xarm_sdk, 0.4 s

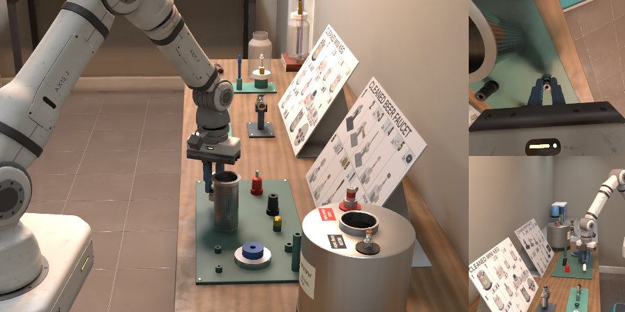R 371 446 858, 0 0 -100, -97 24 0, 14. Camera 546 -947 1556, -8 91 -40, 100 10 1
arm.set_servo_cartesian([371.2, 445.9, 858.1, -179.8, 0.0, -103.8])
arm.set_gripper_position(109)

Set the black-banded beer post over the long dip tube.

arm.set_servo_cartesian([371.2, 446.0, 879.8, -179.8, 0.1, -103.8])
arm.set_gripper_position(67)
